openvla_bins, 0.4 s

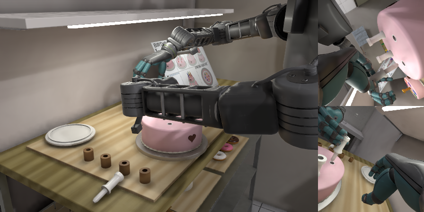R -36 -73 991, -27 96 12, -74 -13 -66, 50, tips 15 15 125, 21 79 126, 4 80 125, -12 80 122. L -7 -49 843, -30 -18 94, -95 10 -28, 15, tips 16 -32 125, 21 -61 126, 4 -63 126, -12 -56 121. Base. Camera 1288, 0 -94 -34

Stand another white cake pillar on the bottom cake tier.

128 128 128 128 128 128 132 128 128 128 128 128 128 128 128 128 128 128 128 129 138 132 126 123 141 1 128 128 128 128 128 128 128 128 128 128 128 128 128 128 128
